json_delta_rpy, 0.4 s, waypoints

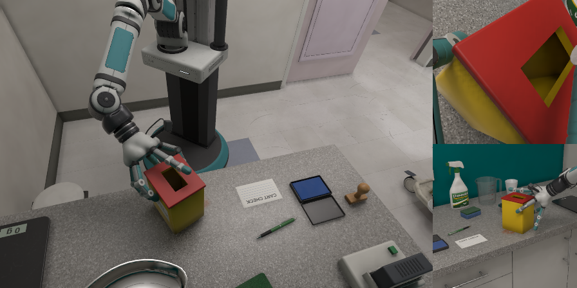R 714 436 110, 13 77 -63, 95 -27 -14, 110, tips 0 -65 147, 104 -34 137, 35 51 147, -36 51 147, -107 -35 134. Camera 1006 710 680, -62 -29 -73, -47 88 4

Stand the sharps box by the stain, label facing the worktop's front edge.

{"arm": {"position": {"x": 0.3, "y": 0.3, "z": 27.4}, "rotation": {"roll": 0.0, "pitch": 0.0, "yaw": 0.5}, "grip": 0.58, "thumb": {"thumb_x": 0.0, "thumb_y": 15.0, "thumb_z": -0.8}, "index": {"index_x": -4.0, "index_y": 1.4, "index_z": 2.4}, "middle": {"middle_x": -8.0, "middle_y": -16.3, "middle_z": -2.0}, "ring": {"ring_x": 8.5, "ring_y": -17.0, "ring_z": -2.1}, "little": {"little_x": 6.9, "little_y": 2.3, "little_z": 5.7}}}
